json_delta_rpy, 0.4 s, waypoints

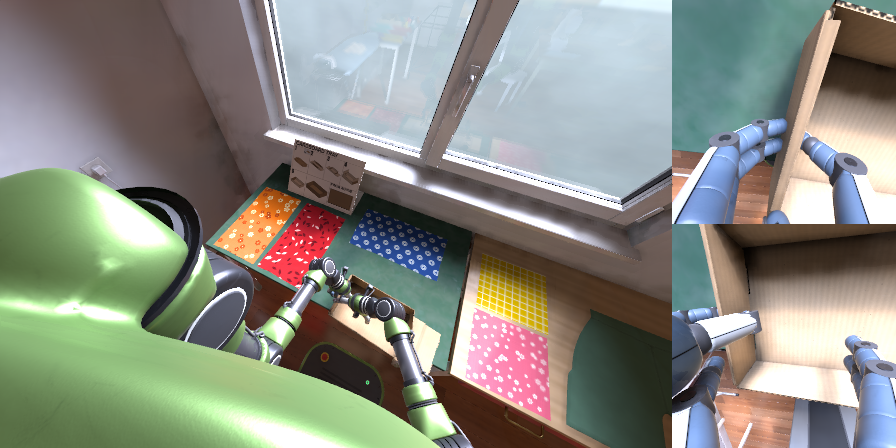R 322 75 78, 0 21 -98, 0 -98 -21, 126, tips 0 -75 145, 12 73 147, -12 74 146. L 363 150 36, 0 0 -100, 4 -100 0, 4, tips 0 15 146, 12 -5 142, -12 -7 143. Base. Camera 95 32 1010, 50 25 -83, 45 -89 0

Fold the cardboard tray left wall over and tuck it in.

{"right": {"position": {"x": 0.4, "y": 0.4, "z": -0.2}, "rotation": {"roll": -0.1, "pitch": 0.0, "yaw": 0.0}, "thumb": {"thumb_x": 0.0, "thumb_y": -0.3, "thumb_z": -0.1}, "index": {"index_x": 0.0, "index_y": 1.0, "index_z": 0.0}, "middle": {"middle_x": 0.0, "middle_y": 0.1, "middle_z": -0.1}}, "left": {"position": {"x": 1.9, "y": 0.4, "z": 0.6}, "rotation": {"roll": -0.1, "pitch": 0.2, "yaw": 6.0}, "grip": 0.00, "thumb": {"thumb_x": 0.0, "thumb_y": -11.7, "thumb_z": -4.2}, "index": {"index_x": 0.0, "index_y": 9.5, "index_z": -5.1}, "middle": {"middle_x": 0.0, "middle_y": 14.2, "middle_z": -7.5}}, "base": {"forward": 0.4, "left": 0.1, "turn_left": 0.0}}
